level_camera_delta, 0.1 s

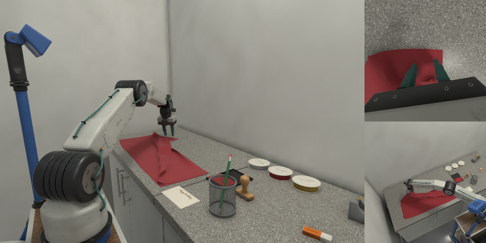R -95 363 1386, 9 97 21, 94 -2 -34, 42. Camera 402, -1 20 98, 100 3 0

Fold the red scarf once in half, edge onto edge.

R513499501497484501500
